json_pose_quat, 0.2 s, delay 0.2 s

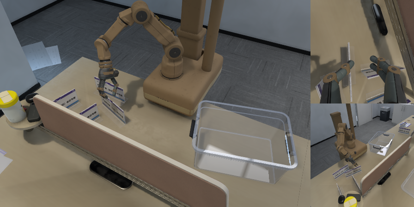R 350 -171 178, 40 31 -87, 90 -30 31, 34, tips 0 -25 122, 10 23 123, -10 23 123. Camera 955 431 949, -61 -36 -71, -50 87 -1
{"arm": {"position": [0.350, -0.171, 0.178], "rotation": [0.002, 0.762, 0.594, 0.259], "gripper": 0.034, "thumb": [0.000, -0.025, 0.122], "index": [0.010, 0.023, 0.123], "middle": [-0.010, 0.023, 0.123]}}

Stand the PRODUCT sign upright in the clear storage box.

{"arm": {"position": [0.316, -0.217, 0.135], "rotation": [-0.005, 0.772, 0.599, 0.213], "index": [0.010, 0.024, 0.123], "middle": [-0.010, 0.024, 0.123]}}
